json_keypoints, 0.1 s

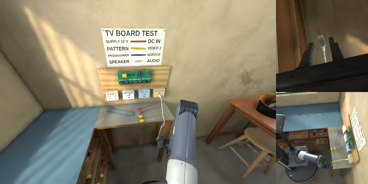R 493 -121 535, 72 14 -68, -21 98 -2, 34. Base. Head -8 32. Camera 30 140 1358, 84 -12 -53, -14 -99 0
{"arm": {"points": [406.7, -137.4, 617.0, 498.4, -147.0, 535.7, 487.3, -94.5, 534.6]}, "base": [0.0, 0.0, 0.000], "head": [-0.138, 0.558]}

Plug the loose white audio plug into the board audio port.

{"arm": {"points": [407.1, -137.4, 616.5, 495.3, -130.6, 534.8, 491.2, -111.0, 534.4]}}
